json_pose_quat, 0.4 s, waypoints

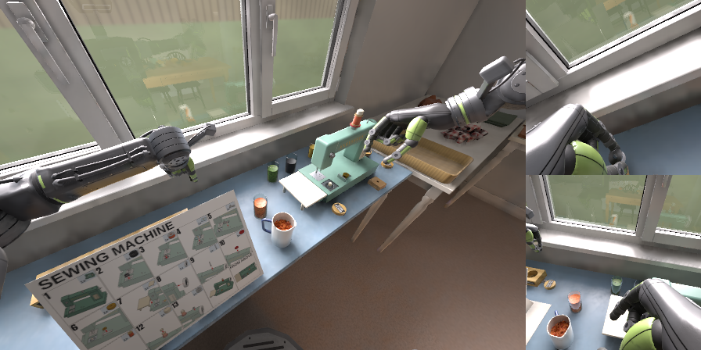R 424 -319 383, -18 48 -86, 94 34 -1, 23, tips 15 21 124, 15 74 126, 6 43 74, -10 40 66, -21 39 60. L 557 168 232, 10 -15 -98, -80 -60 1, 3, tips 15 -34 124, 15 -60 125, 7 -45 63, -10 -43 56, -22 -41 51. Base. Camera 105 -9 634, 73 -8 -68, -11 -99 0
{"right": {"position": [0.424, -0.319, 0.383], "rotation": [0.216, -0.555, -0.789, -0.149], "gripper": 0.023, "thumb": [0.015, 0.021, 0.124], "index": [0.015, 0.074, 0.126], "middle": [0.006, 0.043, 0.074], "ring": [-0.010, 0.040, 0.066], "little": [-0.021, 0.039, 0.060]}, "left": {"position": [0.557, 0.168, 0.232], "rotation": [0.044, 0.892, -0.442, 0.080], "gripper": 0.003, "thumb": [0.015, -0.034, 0.124], "index": [0.015, -0.060, 0.125], "middle": [0.007, -0.045, 0.063], "ring": [-0.010, -0.043, 0.056], "little": [-0.022, -0.041, 0.051]}, "base": [0.000, 0.000, 0.000]}

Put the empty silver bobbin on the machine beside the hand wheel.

{"right": {"position": [0.424, -0.318, 0.383], "rotation": [0.215, -0.555, -0.790, -0.149], "middle": [0.006, 0.044, 0.074], "ring": [-0.010, 0.041, 0.065]}, "left": {"position": [0.557, 0.169, 0.233], "rotation": [0.043, 0.892, -0.442, 0.079], "gripper": 0.000, "thumb": [0.016, -0.042, 0.122], "index": [0.016, -0.053, 0.123], "ring": [-0.010, -0.042, 0.056], "little": [-0.021, -0.040, 0.051]}, "base": [0.054, -0.100, -0.001]}
